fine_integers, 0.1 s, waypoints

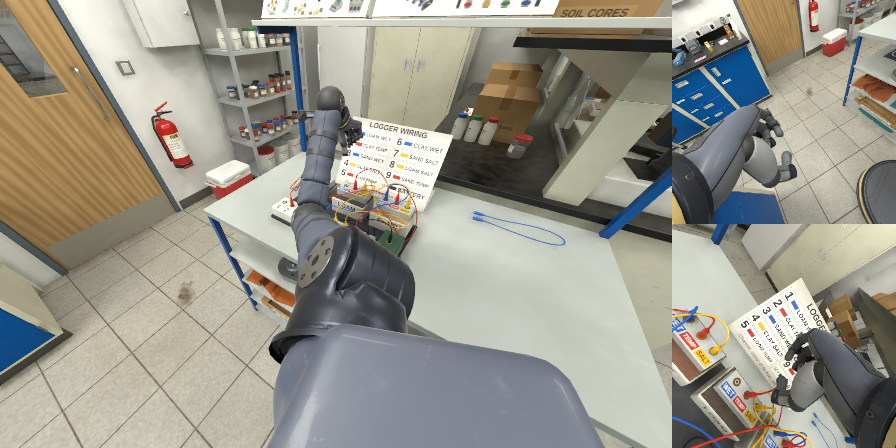R 147 -825 239, -24 -8 -97, -8 -99 10, 15, tips 17 26 106, 17 68 108, 6 44 74, -10 40 66, -21 39 60. L 498 299 245, -17 -30 -94, -86 50 -1, 14, tips 17 -27 107, 17 -68 108, 6 -43 74, -10 -41 66, -21 -39 60. Base. Head -80 42. Camera 63 -82 574, 13 -73 -67, -99 -17 0
14680,-82506,23935,30291,-1379,-3582,1527,1688,2560,10620,1720,6818,10777,625,4357,7400,-1010,4026,6587,-2149,3940,5962,49772,29876,24491,14069,-24545,2564,1390,1742,-2665,10660,1736,-6767,10795,621,-4343,7399,-1013,-4054,6609,-2146,-3893,5960,0,0,0,-13975,7342

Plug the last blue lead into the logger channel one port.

14876,-82513,23978,30286,-1379,-3616,1555,1691,2539,10629,1700,6852,10810,625,4359,7412,-1013,4024,6595,-2124,3943,5970,49928,29779,24340,14057,-24538,2538,1394,1753,-2653,10684,1736,-6771,10790,620,-4344,7410,-1014,-4053,6613,-2061,-3897,5964,-1609,-8,36,-13889,7342
